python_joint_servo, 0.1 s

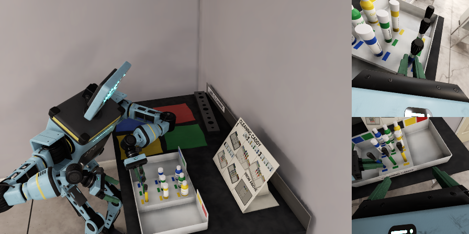R joints 128 87 -83 136 -92 50 -166, 468 -272 153, 61 48 -64, 62 -78 0, 110. L joints 113 16 -87 124 -150 79 -105, 477 -84 78, 68 -46 -57, -57 -82 -1, 13. Torso joints 342. Base. Camera 1242 -1085 1216, -42 74 -53, 88 48 -2
right.servo_j([2.226, 1.516, -1.443, 2.366, -1.597, 0.865, -2.893])
right.gripper.move(0.110)
left.servo_j([1.968, 0.275, -1.523, 2.158, -2.614, 1.381, -1.830])
left.gripper.move(0.013)
torso.move(0.342)
base.move(0.000, 0.000, 0.000)

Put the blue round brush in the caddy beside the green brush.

right.servo_j([2.226, 1.515, -1.444, 2.364, -1.597, 0.865, -2.894])
left.servo_j([1.963, 0.275, -1.529, 2.155, -2.621, 1.377, -1.828])
left.gripper.move(0.008)
